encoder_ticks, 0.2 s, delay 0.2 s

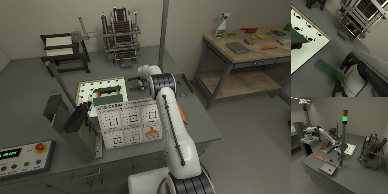R joints 1 66 58 -13 23 -2, 895 -8 818, -1 -7 -100, 100 0 -1, 25, tips 23 34 154, 24 99 157, 9 62 106, -14 57 94, -30 55 85. Torso joints 575. Base. Head -12 47. Camera 21 140 1641, 67 -14 -73, -21 -98 0
2059,2794,2707,1900,2309,2022,25,23,34,154,24,99,157,9,62,106,-14,57,94,-30,55,85,575,0,0,2048,1913,2583

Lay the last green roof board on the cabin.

2060,2815,2701,1905,2290,2026,26,23,34,154,24,99,156,9,62,106,-14,57,94,-30,55,84,575,0,0,2048,1914,2582
